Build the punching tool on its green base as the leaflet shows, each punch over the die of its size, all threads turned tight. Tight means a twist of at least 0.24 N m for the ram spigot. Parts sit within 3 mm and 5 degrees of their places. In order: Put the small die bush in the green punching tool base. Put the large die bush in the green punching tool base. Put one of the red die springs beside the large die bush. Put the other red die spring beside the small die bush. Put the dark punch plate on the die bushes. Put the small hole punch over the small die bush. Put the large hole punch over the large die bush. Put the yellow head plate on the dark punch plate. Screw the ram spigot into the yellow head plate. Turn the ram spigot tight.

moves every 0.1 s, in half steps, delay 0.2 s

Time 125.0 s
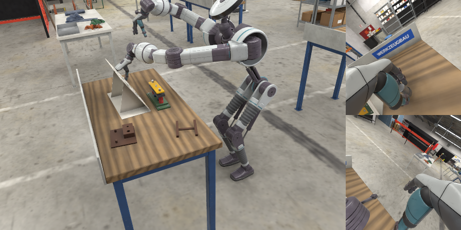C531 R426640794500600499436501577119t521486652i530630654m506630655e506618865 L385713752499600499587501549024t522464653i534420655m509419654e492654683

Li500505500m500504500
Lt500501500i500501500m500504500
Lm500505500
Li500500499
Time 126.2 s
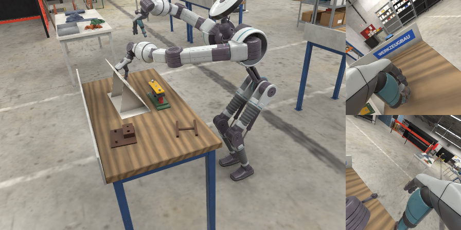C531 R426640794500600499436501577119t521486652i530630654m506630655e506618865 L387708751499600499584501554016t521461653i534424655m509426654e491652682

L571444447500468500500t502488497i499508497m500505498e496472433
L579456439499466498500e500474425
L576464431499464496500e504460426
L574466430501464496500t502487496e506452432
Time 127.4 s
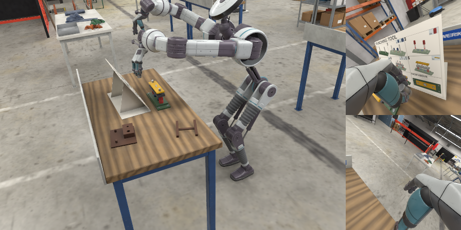C531 R426640794500600499436501577119t521486652i530630654m506630655e506618865 L428684707498600500528501596015t521461653i534424654m509427654e498619638

L563464414501464496500e552390465
L561464415501464496500e555408460
L561466415499464496500e555422460
L561472415499464496500e555436458
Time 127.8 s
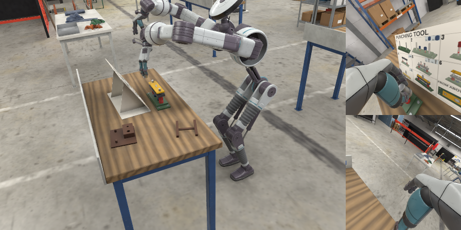C531 R426640794500600499436501577119t521486652i530630654m506630655e506618865 L444676686499600500498500600015t521461653i534424654m509427654e509597628

L560486417501466498500e548462449
L554506427501470498500e538486448
L536524451499476496500e518492476
L516532477499482496500e504486507
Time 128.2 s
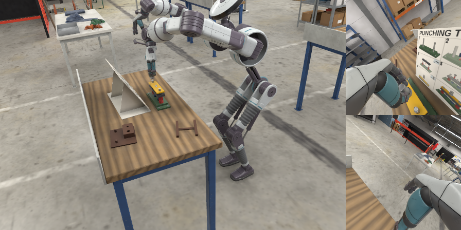C531 R426640794500600499436501577119t521486652i530630654m506630655e506618865 L456675670499600501475499597015t521461653i534424654m509427654e520588617

L503522495t502488497i498509498e498488515
hold
hold
hold
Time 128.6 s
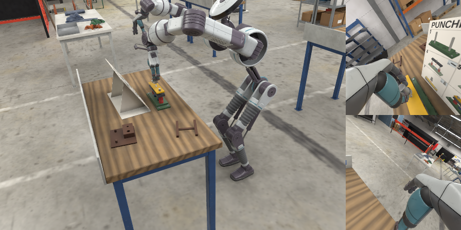C531 R426640795500600499436501577119t521486652i530630654m506630655e506618865 L456679668500600500470500595015t521461653i534424655m509427654e520586618

hold
hold
hold
L500500500
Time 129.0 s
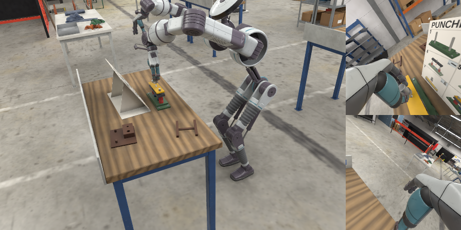C531 R426640794500600499436501577119t521486652i530630654m506630655e506618865 L457679668500600500470500595015t521461653i534424655m509427654e520586618

L502504499
L502508499499500502500
L502510499m500503499
L502510501499500502500
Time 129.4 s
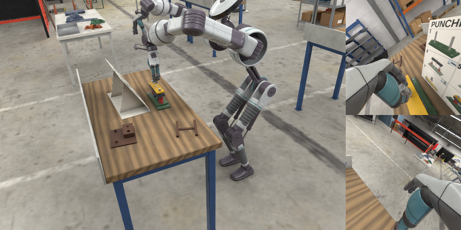C531 R426640794500600499436501577119t521486652i530630654m506630655e506618865 L457680668500600500470500595015t521461653i534424655m509427654e520586618

L502510501499500502500
L502510501
L502510501
L502510499
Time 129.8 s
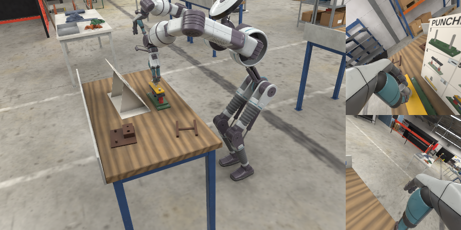C531 R426640794500600499436501577119t521486652i530630654m506630655e506618865 L457683668498600499470501595015t521461653i534424655m509427654e519587618

L500510500
L500508500
hold
hold
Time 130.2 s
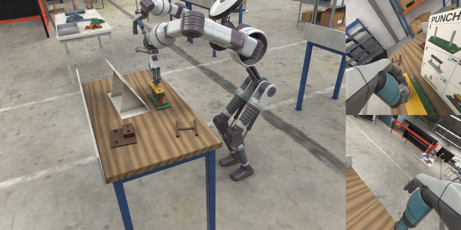C531 R426640794500600499436501577119t521486652i530630654m506630655e506618865 L457684668498600499470501595015t521462653i534425655m509427654e519588618

hold
L499502498501510502500
L499502498501522502500
L499502498500536500500e515490487
L499502498500552500500
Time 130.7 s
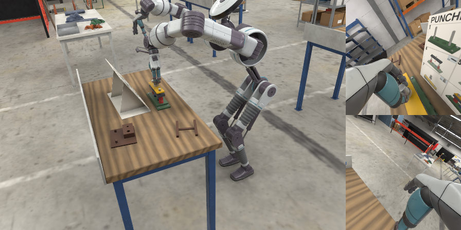C531 R426640794500600499436501577119t521486652i530630654m506630655e506618865 L457684668498600499475501597015t521462653i534425655m509427654e520588617

L499502498500576500500e536488459
L501502498502598499500
L501502498502606499500e557534399
L499502498502608501500
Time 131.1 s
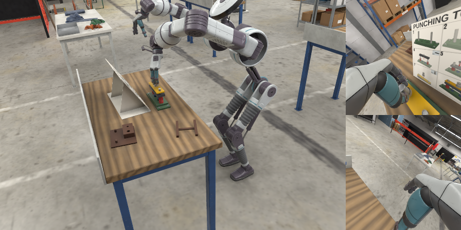C531 R426640794500600499436501577119t521486652i530630654m506630655e506618865 L457684668498600499521501598015t521461653i534424655m509427654e527586608

L499504498502608501500e579536395
L500504500502608501500e585534404
L500502500502602501500
L502504499504594501500e573544426
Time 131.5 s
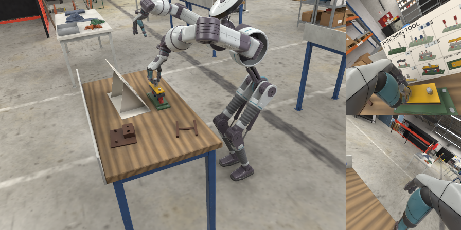C531 R426640794500600499436501577119t521486652i530630654m506630655e506618865 L457684668499600501585501553015t522461653i534424655m509427654e541594587

L500504500504584501500i499510496
L501504502504574499500e543532459
L502504501504566499500
L502504501504562499500e519528478
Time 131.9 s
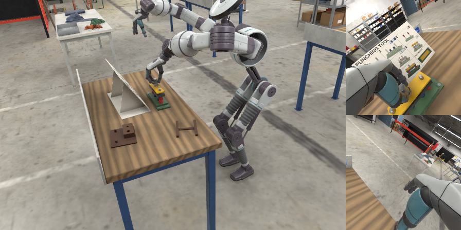C531 R426640794500600499436501577119t521486652i530630654m506630655e506618865 L457684667500600501599500483015t521461653i534424654m509427654e553601575

L502502501504560499500
L502504501504558499500e505526486
L502504501502558499500
L502504501502560499500
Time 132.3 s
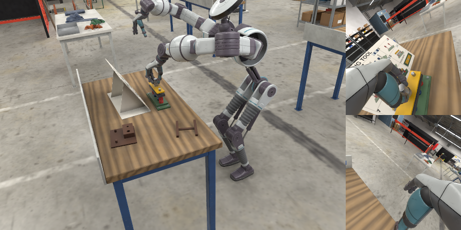C531 R426640794500600499436501577119t521486652i530630654m506630655e506618865 L457684667501600502581501442015t521461653i534424654m509427654e556606571

L502504501501564498500
L502504501501566498500e467562501
L501504502501570498500
L502504501501580498500e439558525
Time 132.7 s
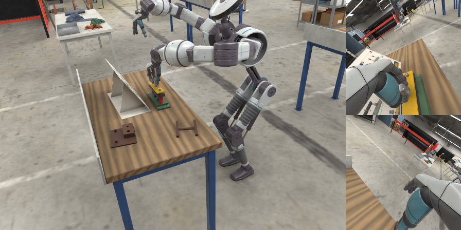C531 R426640794500600499436501577119t521486652i530630654m506630655e506618865 L456684667501600501547501412015t521461653i534424654m509426654e551619570

L502504501501592496500
L502504501499600496500e414538555
L502504501499606498500
L502504501499608498500e411518575
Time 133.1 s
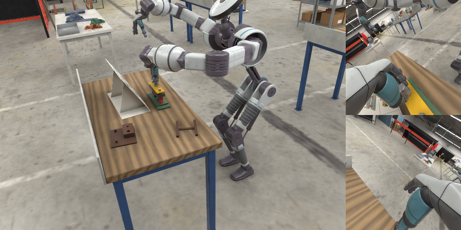C531 R426640794500600499436501577119t521486652i530630654m506630655e506618865 L456684668502600501483501401015t521461653i534424654m509426654e537630577

L502504501497608497500t504488496e413506582
L502502501495608497500e423498581
L502502501497608497500e436478578
Re500502500 L502502501497608497500i498509497m500502500e450428580
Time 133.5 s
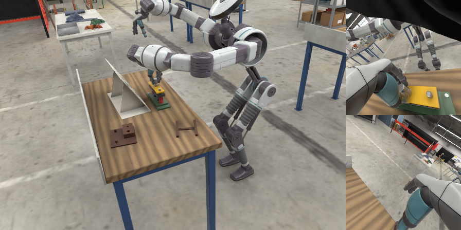C531 R426640794500600499436501577119t521486652i530630654m506630655e506617865 L456685668501600500424500436015t521461653i534425654m509427654e520632593

L504502499496610499500e465384582
L504500499496608501500e480376578
L501500498496604501500e493392566
L501500498496584499500e499434542
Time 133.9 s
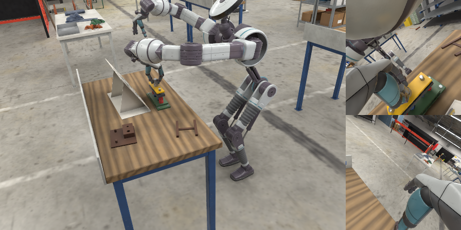C531 R426640794500600499436501577119t521486652i530630654m506630655e506618865 L457685669500600499402500521015t522462653i534425654m509428654e513612609

L501502498498560499500t502489498i498508498m500501500
L499500498498532501500t501496499i499503499
Lt499500500i500499500m500499500e501492504
hold
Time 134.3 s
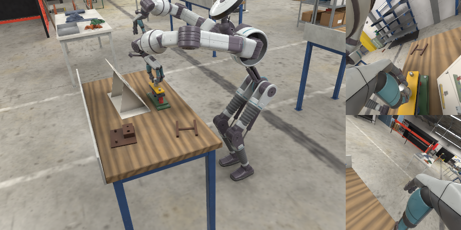C531 R426640794500600499436501577119t521486652i530630654m506630655e506618865 L457685668500600498422501563016t522463653i534425654m509428654e513604614

L499502498t500500499i500499500m500498500
L497502497502488499500t500501500i500499500m500498500
L497502497506474498500t501502500i500497500m500496500
L497502497504442499500t501502500e503510489
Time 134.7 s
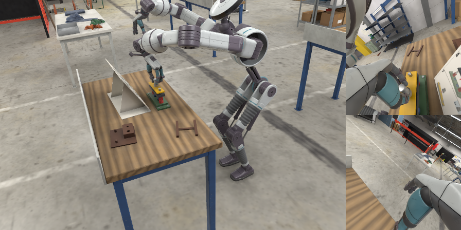C531 R426640794500600499436501577119t521486652i530630654m506630655e506618865 L457685668499600497422501563019t522464653i534423654m509427654e513604614

L498500499502408499500m500497500
L500500500500392500500e518512466
L501502498502390499500t500499500e530506452
L499498498502388501500t499499500i500499500m500497500e540502441
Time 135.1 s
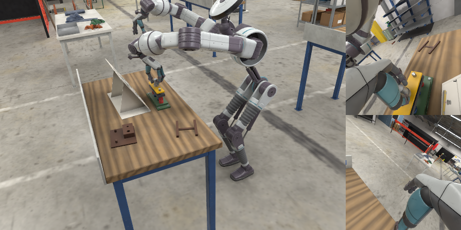C531 R426640794500600499436501577119t521486652i530630654m506630655e506618865 L457685668500600499400500507024t523466653i534421654m509422654e514607610

L501498498502388501500e552524419
L502498499502388501500e564548401
L502500499504388501500i500499500
L501496498504388501500e585502416
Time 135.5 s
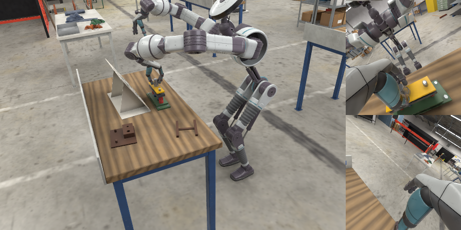C531 R426640794500600499436501577119t521486652i530630654m506630655e506618865 L457685668500600498420498440025t522465653i534420654m509420654e524611595

L502496499504390501500e591474431
L502496501505392503500e591456446
L503498503503394503500e586434466
L502496501503404503500e572416490
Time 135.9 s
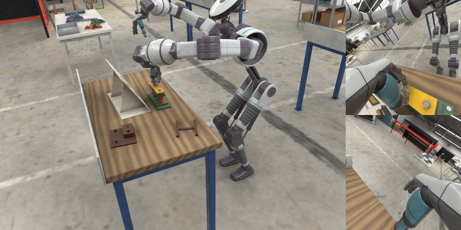C531 R426640794500600499436501577119t521486652i530630654m506630655e506618865 L457686667501600498500498400026t522465653i534419654m509419654e541606581

L503496503503418503500
L501496504503426503500e538384548
L499498502501434504500
L501496502501440502500e513376594
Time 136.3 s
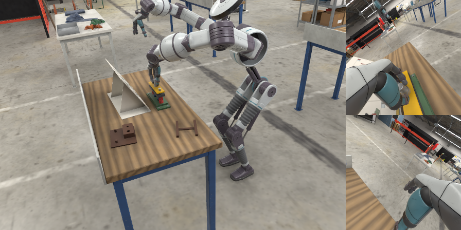C531 R426640794500600499436501577119t521486652i530630654m506630655e506618865 L457685667501600499554499416026t522465653i534419654m509419654e553585584

L501496502501454502500e508414575
L501496502501476502500e504458538
L500500500501492502500
hold
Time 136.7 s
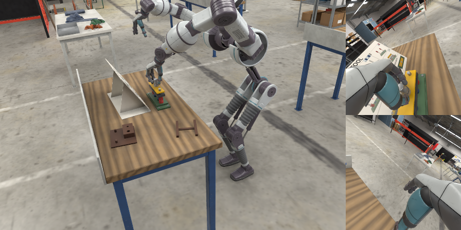C531 R426640795500600499436501577119t521486652i530630654m506630655e506618865 L457685668501600500582500443026t522465653i534419654m509419654e555567598

hold
hold
hold
hold
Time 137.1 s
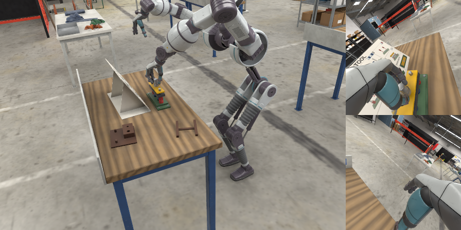C531 R426640794500600499436501577119t521486652i530630654m506630655e506618865 L457685667500600500582500443026t522465653i534419654m509419654e555566599

L500500500500510500500t500499500i500501500m500501500e502542456
L500500500500522500500t500496500i500504500m500504500e502586418
L499502496500536500500
L499502496502550499500i500504500m500504500
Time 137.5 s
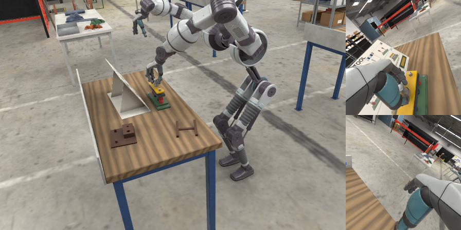C531 R426640795500600499436501577119t521486652i530630654m506630655e506618865 L457685668500600500578500437024t522464653i534420654m509420654e555574591

L499502498502562499500t499502500i500504500m500499500e484638426
L500500500502570499500i500504500
L501500502501574498500t500499500i499501500m500501500e457602481
L500502500501586498500t501492499i499502499m500504499e443584503
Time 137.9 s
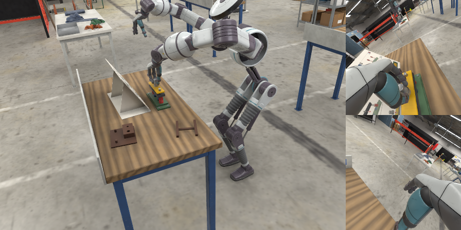C531 R426640794500600499436501577119t521486652i530630654m506630655e506618865 L457685668499600500544500410021t521464653i534424655m509421654e551602575

L501502502501598498500t501487497i499504498m500507498
L501502502501604498500t501488497i499505498e415556544
L501502502499608496500t500488497i499505499m500507498e411532562
L501500504497610497500e410524573
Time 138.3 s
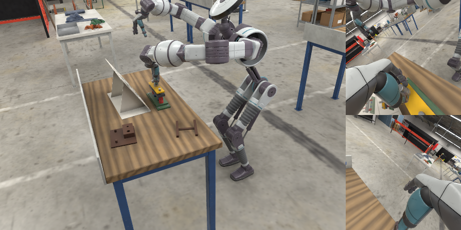C531 R426640794500600499436500577119t521486652i530630654m506630655e506618865 L457685667499600501476501403015t522460653i533426654m509422654e538618579

L503500503497610497500e416516577
L502502501498610499500e427492580
L502502501498610499500e435482580
L503500503496610499500e447480573
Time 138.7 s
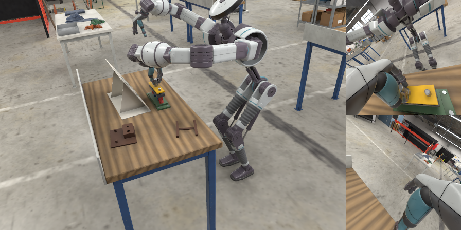C531 R426640794500600499436501577119t521486652i530630654m506630655e506617865 L457685667499600501418500442015t522461653i533427654m509424654e521620594

L505500503496610499500e463454568
L505500503496610499500e477422568
L504500501496608499500e491420557
L506500500496600499500t498486496i500501499e497474519
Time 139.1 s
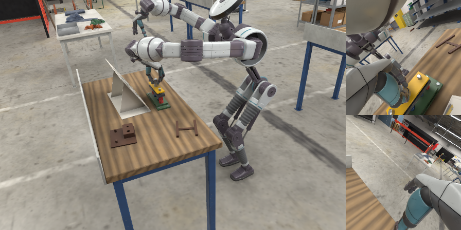C531 R425640794500600499436501577119t521486652i530630654m506630655e506618865 L457685667499600502402499520015t523462653i533428654m509425654e514611608

L508502500496570499500e498520492
L508502498496532501500e497524490
Lt496486496
Lm500503499
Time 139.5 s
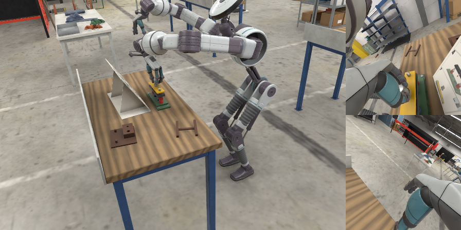C531 R426640795500600499436501577119t521486652i530630654m506630655e506618865 L457685668500600501431499572016t525462653i533427653m509425654e513610610

L506502500t496485496
hold
Lt497491498i500501500m500502499
L506500498t500499500i500501500m500501500
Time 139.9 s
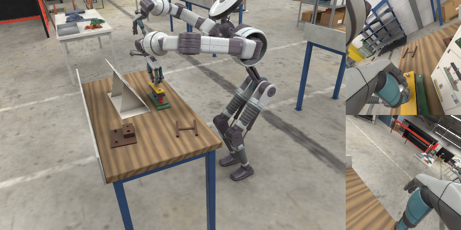C531 R426640794500600499436501577119t521486652i530630654m506630655e506618865 L457685667499600500432500573016t524463654i533427653m509425654e513611610

Lt500501500i500499500m500499500
hold
L504502501500496500500t499499499i500498500m500498500
L502502501500486500500t499499499i500498500m500498500e501480510
L502504499499464498500t498500499i500497500m500497500e503454524
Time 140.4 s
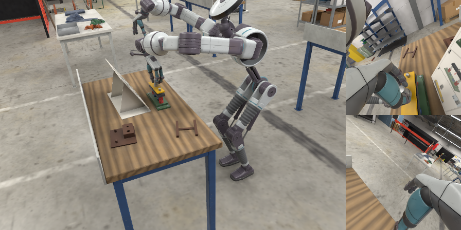C531 R426640794500600499436501577119t521486652i530630654m506630655e506618865 L458685667499600500431500572021t526467654i533426653m509425654e513611609

L502500499500428500500i500497500m500497500e505456519
L500498500500400500500e508484498
L499500496500390500500e514504475
L498502494500390500500
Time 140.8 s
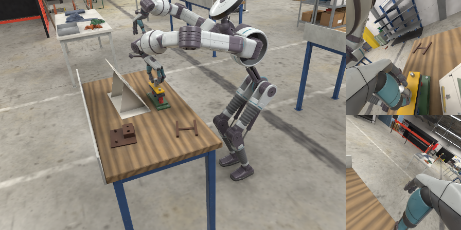C531 R426640795500600499436501577119t521486652i530630654m506630655e506618865 L458685668499600499403500522026t523468653i533423653m509421654e514604612

L501502496502390499500
L501500498502388499500t500499500m500499500
L501498498502388501500t499499500i500498501m500498500e562538408
L502498499502388501500t498499500i500497501e574550399
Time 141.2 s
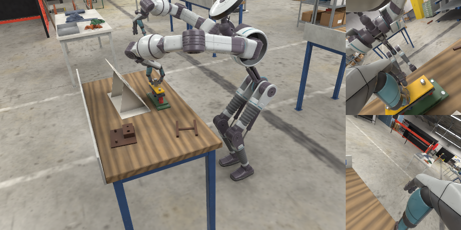C531 R426640794500600499436501577119t521486652i530630654m506630655e506618865 L457685667500600498417499444025t524467653i533423653m509421654e521608600

L502500499502388501500t498499500
L501498498502390501500i500498500
L502498499503390503500e593466439
L502498501503392503500e590440458
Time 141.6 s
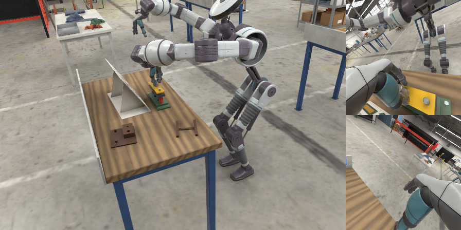C531 R426640794500600499436501577119t521486652i530630654m506630655e506618865 L458685667502600498485498401027t522466653i533420654m509417655e536612582

L502496501503404503500e576424481
L502498499503414503500m500503499e562404506
L500498500503428503500m500504499
L502500499501446504500
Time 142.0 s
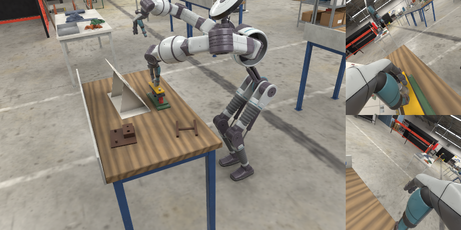C531 R426640794500600499436501577119t521486652i530630654m506630655e506618865 L458685667502600500551499414028t522466653i533419654m509416655e551596578

L502500499501458502500m500505499e516412550
L502500499501462502500
L501500498499462502500m500505499e506414567
L501500498498462501500e505428563
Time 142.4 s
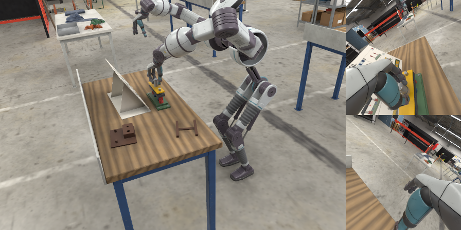C531 R426640794500600499436501577119t521486652i530630654m506630655e506618865 L458685667501600501575500434027t522466653i533419654m509418655e555577588

L502498499500466500500m499505499e503454543
L501498498501480502500e503478520
hold
L503500497498498501500m500505498
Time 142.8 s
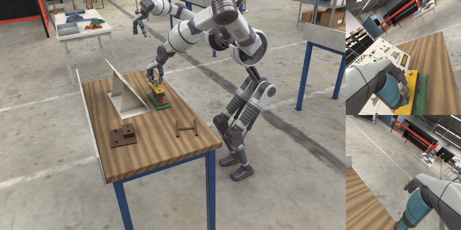C531 R426640795500600499436501577119t521486652i530630654m506630655e506618865 L458685667500600501586500449027t522466653i533419654m509418655e556568596

Lm500504498
L502500499
Li500502500
hold
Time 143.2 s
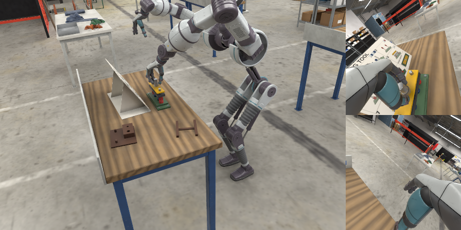C531 R426640794500600499436501577119t521486652i530630654m506630655e506618865 L458685667500600500587500450027t522466653i534418654m509419655e556567598

hold
L502500499500510500500t500497500i500499500m500501499e504546453
L502500501500522500500t500495500m500501500e505590414
L501502498502536499500i500499500m501500500
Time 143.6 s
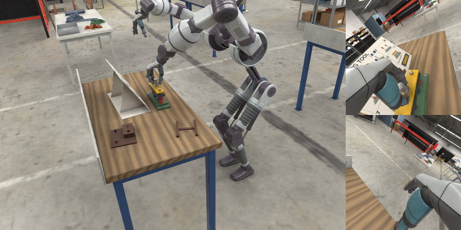C531 R426640795500600499436501577119t521486652i530630654m506630655e506618865 L458685667500600500585500447026t522465653i534419655m509419654e556570594

L501502498502548499500t500496500m501500500
L502502499502558499500t500496500
L503500503501566498500e478620452
L503500503501568498500t499496500m500501500
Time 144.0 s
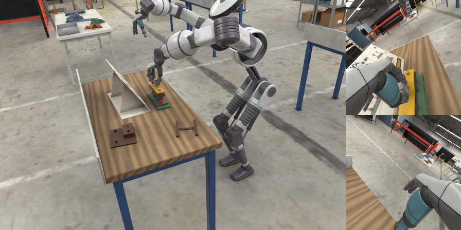C531 R426640794500600499436501577119t521486652i530630654m506630655e506618865 L458685667500600500558500419021t522459653i534417655m509418655e555596576

L503502503501576498500t499496500m500501500e453584496
L504502501501586498500t500499500
L502502499501594498500t501497499i500503500m500504499e427558530
L500502500499602498500t501492497i499505499m500507498e414540551
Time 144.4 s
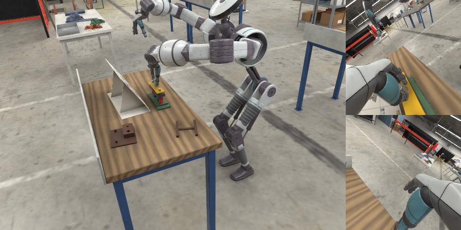C531 R426640794500600499436500577119t521486652i530630654m506630655e506618865 L459685667500600500502500400020t521457653i534417655m509417655e546616574

L499500502499606498500t501488496i499507498m500509497e408528565
L499502502497606497500e412516572
L499500504498606499500t499488496i500504499
L500500506496608499500t497489496e425490581
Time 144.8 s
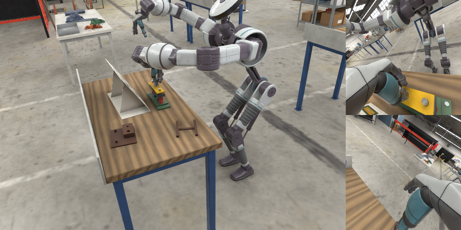C531 R426640794500600499436500577119t521486652i530630654m506630655e506618865 L459685666499600501438501421012t525455653i533424653m509421654e529623585

L498500507496608499500i500501500e435476580
L498498509496608499500t497490497e446452581
L501498510494608500500e459434578
L503498512494608502500e476416571
